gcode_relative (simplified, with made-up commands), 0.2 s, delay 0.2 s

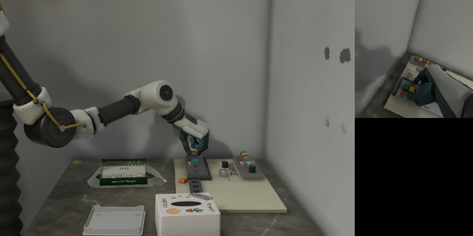R 612 -296 49, 23 21 -95, 69 -73 0, 5, tips 15 32 125, 16 59 125, 7 44 71, -10 40 63, -21 39 57. Camera -384 -1154 411, 72 67 -19, 68 -73 1

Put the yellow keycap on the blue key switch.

G91 G1 X0.0 Y0.0 Z0.0 A0.0 B0.0 C0.0 S10.9
M100 (thumb) 0.0 -4.7 0.0
M100 (index) -0.1 4.5 0.1
M100 (middle) 0.0 0.1 1.6
